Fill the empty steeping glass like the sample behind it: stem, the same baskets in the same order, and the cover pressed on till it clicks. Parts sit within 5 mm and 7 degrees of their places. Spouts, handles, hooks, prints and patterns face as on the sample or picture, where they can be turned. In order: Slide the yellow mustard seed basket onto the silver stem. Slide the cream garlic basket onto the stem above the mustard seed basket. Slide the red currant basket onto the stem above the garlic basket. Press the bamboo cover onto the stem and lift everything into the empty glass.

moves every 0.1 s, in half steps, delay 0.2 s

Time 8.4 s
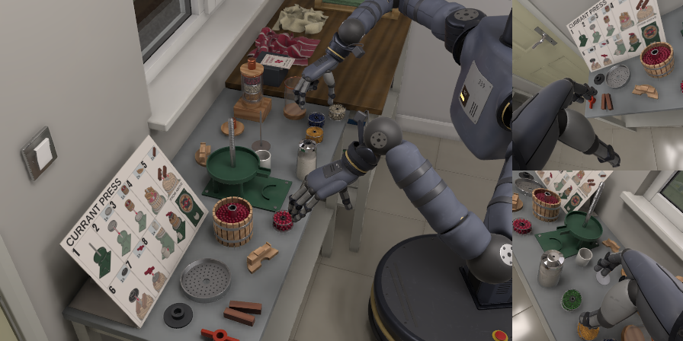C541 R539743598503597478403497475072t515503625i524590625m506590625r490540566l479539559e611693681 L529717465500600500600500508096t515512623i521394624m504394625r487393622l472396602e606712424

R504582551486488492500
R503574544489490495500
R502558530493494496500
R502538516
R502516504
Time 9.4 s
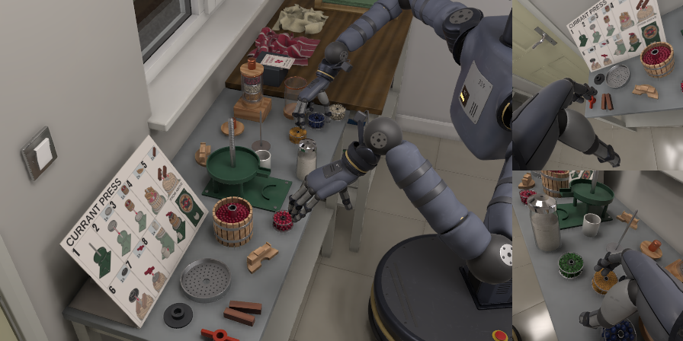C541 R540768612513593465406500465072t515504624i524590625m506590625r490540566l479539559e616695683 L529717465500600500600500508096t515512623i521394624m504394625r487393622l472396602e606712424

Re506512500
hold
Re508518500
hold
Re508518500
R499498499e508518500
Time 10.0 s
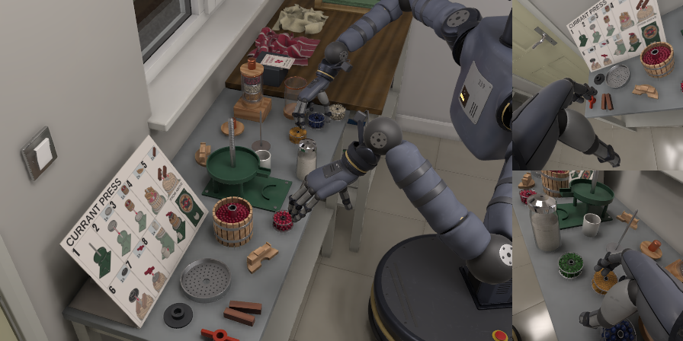C541 R540768612513593465406500465072t515504624i524590625m506590625r490540566l479539559e618699683 L529717465500600500600500508096t515512623i521394624m504394625r487393622l472396602e606712424

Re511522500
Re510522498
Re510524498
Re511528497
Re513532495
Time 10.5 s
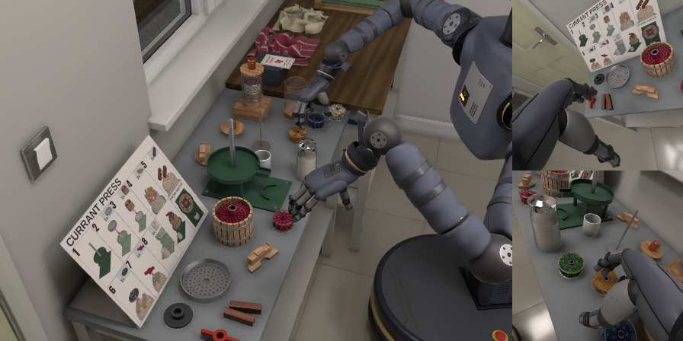C541 R540768612513593465406500465072t515504624i524590625m506590625r490540566l479539559e620705682 L529717465500600500600500508096t515512623i521394624m504394625r487393622l472396602e606712424

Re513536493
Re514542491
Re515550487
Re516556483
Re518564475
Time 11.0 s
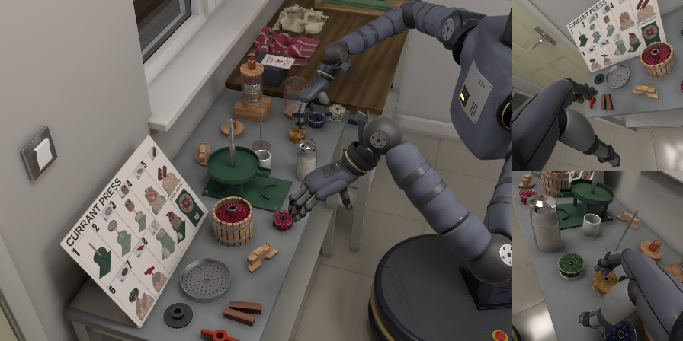C541 R540768612513593465406500465072t515504624i524590625m506590625r490540566l479539559e623713681 L529717465500600500600500508096t515512623i521394624m504394625r487393622l472396602e606712424

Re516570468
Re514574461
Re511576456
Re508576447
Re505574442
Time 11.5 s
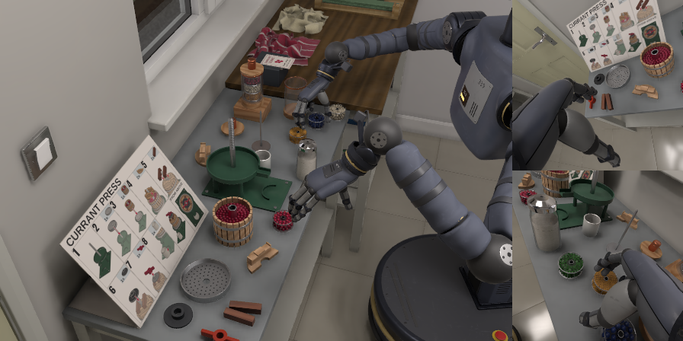C541 R540768612513593465406500465072t515504624i524590625m506590625r490540566l479539559e628735671 L529717465500600500600500508096t515512623i521394624m504394625r487393622l472396602e606712424

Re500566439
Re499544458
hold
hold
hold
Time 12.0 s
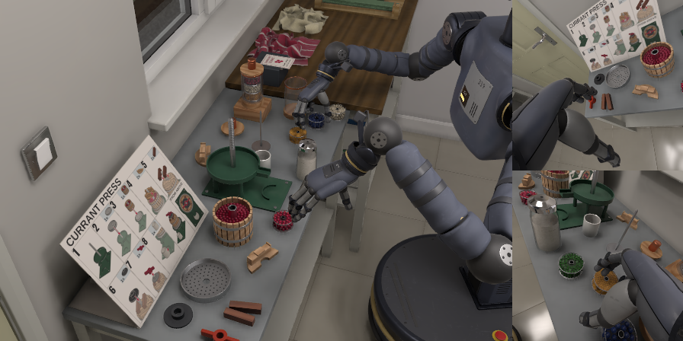C541 R540768612513593465406500465072t515504624i524590625m506590625r490540566l479539559e629749659 L529717465500600500600500508096t515512623i521394624m504394625r487393622l472396602e606712424

R496496502500504500500
R492494500500508500500
R487492499500516500500
R483492498500524500500
R480494495499530501500
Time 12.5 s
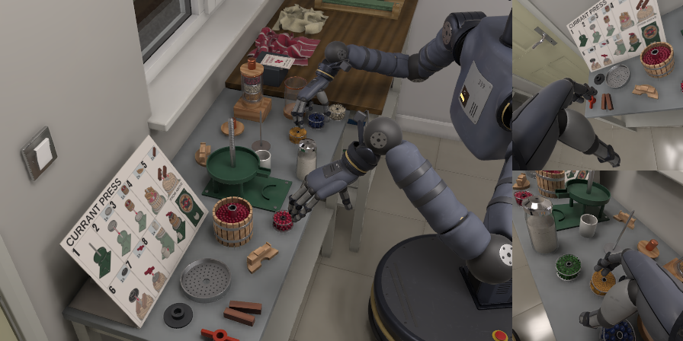C541 R539767612511593465404500471072t515504624i524590625m506590625r490540566l479539559e628749658 L529717465500600500600500508096t515512623i521394624m504394625r487393622l472396602e606712424

R479498494499534501500
R480502498500532500500
R482504502500528500500
R487506505500520500500
R493508504500512500500
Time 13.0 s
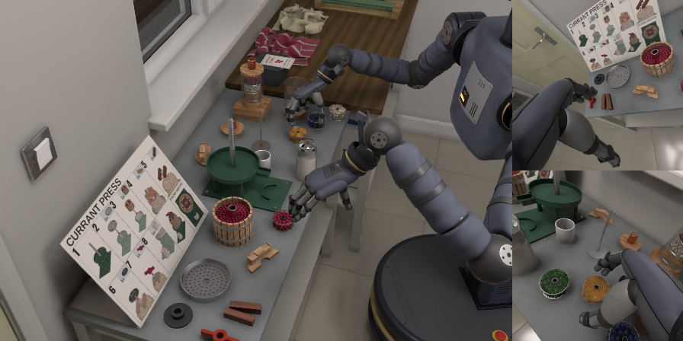C541 R533767611500593462400500500072t515504624i524590625m506590625r490540566l479539559e628753653 L529717465500600500600500508096t515512623i521394624m504394625r487393622l472396602e606712424

R497506503500506500500
hold
hold
R497496497500506500500
R493494496500512500500
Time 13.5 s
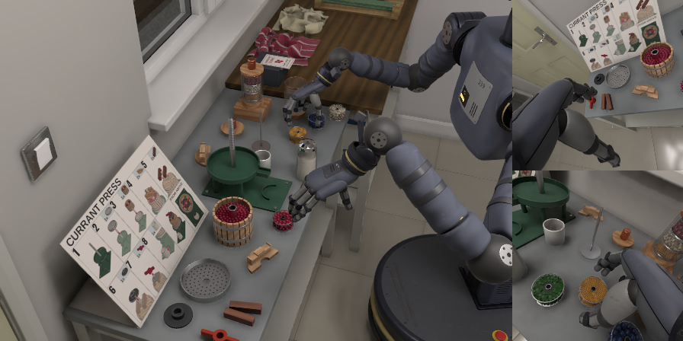C541 R532768612498593462400500506072t515504624i524590625m506590625r490540566l479539559e628754652 L529717465500600500600500508096t515512623i521394624m504394625r487393622l472396602e606712424

R484496496500520500500
R482498499500526500500
R486502500501522499500
R493506502500514500500
R497506503
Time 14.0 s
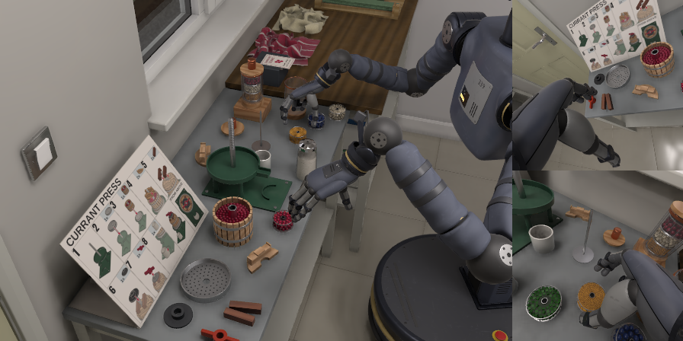C541 R528767611491593463403500523072t515504624i524590625m506590625r490540566l479539559e625757647 L529717465500600500600500508096t515512623i521394624m504394625r487393622l472396602e606712424

R500502503500502500500
hold
R500500500
R500502500
R500510500
R500520500
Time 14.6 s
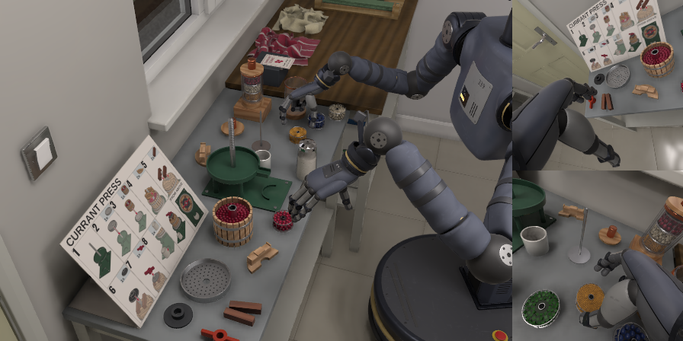C541 R527768612490593464404500526072t515504624i524590625m506590625r490540566l479539559e625757647 L529717465500600500600500508096t515512623i521394624m504394625r487393622l472396602e606712424

R500526500
R501530499t500504500i500496500m500496500
R501530499t500511500i500488500m500488500
R500530500t500512500m500488500
R500522500t500511500i500489500m500488500
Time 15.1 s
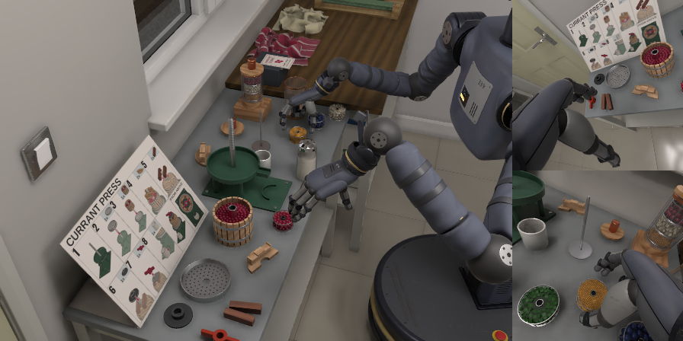C541 R527775612490593464403500526064t515507625i524586626m506586625r490540566l479539559e628759645 L529717465500600500600500508096t515512623i521394624m504394625r488393622l472396602e606712424

R500516500t500505500i500488500m500488500
Rt500502500i500498500m500498500
Rt500513498i499497499m500496498r500501498l500500498
Rt500524496i498495498m500494497r500500497
Rt500525495i499492498m500491497r500500497l500500497
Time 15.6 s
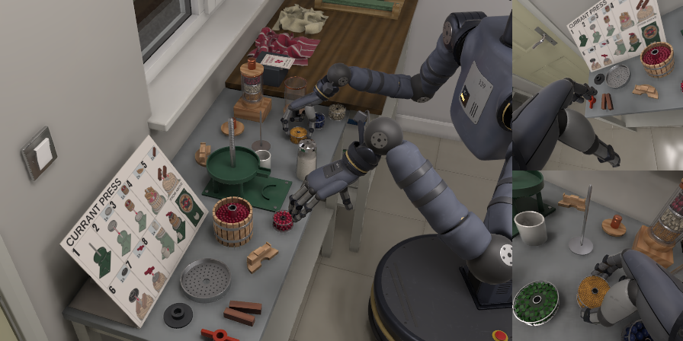C541 R527778612490593464403500526051t516511625i524577626m506578626r490540565l479539559e630759645 L529717465500600500600500508096t515512623i521394624m504394625r487393622l472396602e606712424

Rt500524495i499488498m500487497r500500497
R501496501t500523496r500500497l501501498
R501484501r500500497l501501498
R500466500t501523496r500500497l500501498
R499454499
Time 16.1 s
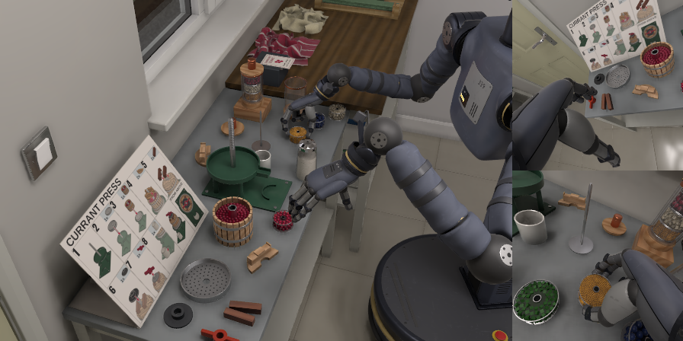C541 R527777612490593464403500526049t515514624i524577625m506579625r490540561l479540555e629759645 L529717465500600500600500508096t515512623i521394624m504394625r487393622l472396602e606712424

R500456500r500501497l500500498
R501468501
R500482500l500501498
hold
Rr499501499l500501499
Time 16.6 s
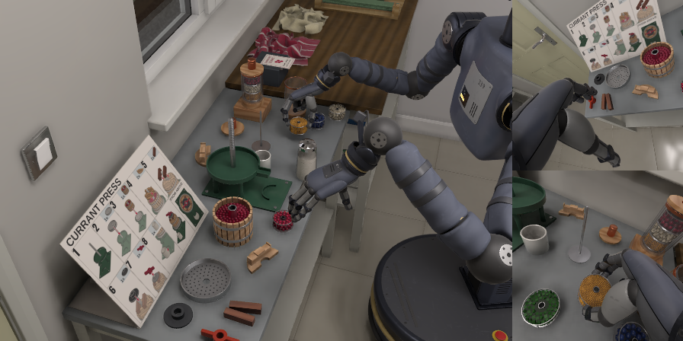C541 R527768612490593464404500526049t515514624i524577625m506579625r491541557l479541552e626757647 L529717465500600500600500508096t515512623i521394624m504394625r487393622l472396602e606712424

hold
R500498500
R491488497r500502499l500500499
R479476496
R462458497
R446444499
R437436509
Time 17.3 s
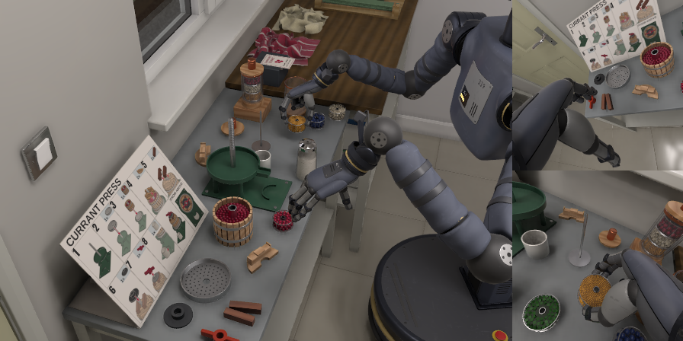C541 R524764611490593464403500526049t515514624i524577625m506578625r490543556l478542551e619756646 L529717465500600500600500508096t515512623i521394624m504394625r487393622l472396602e606712424

R434434518t503524495
R435434519
R441440513
R453454506
R472470501
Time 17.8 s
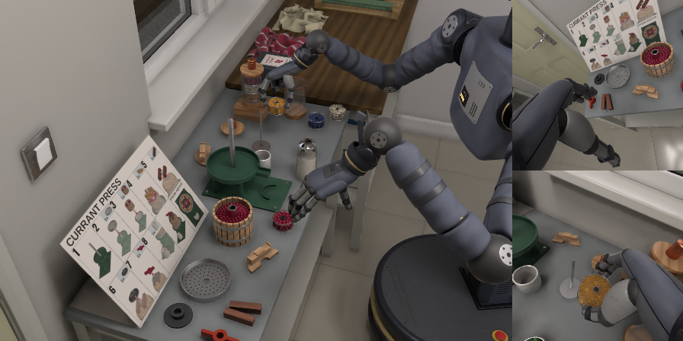C541 R507747615490593464403500526049t516514624i524577625m506578625r490543556l478542551e598746645 L529717465500600500600500508096t515512623i521394624m504394625r487393622l472396602e606712424

R487484499
hold
hold
hold
R497496489
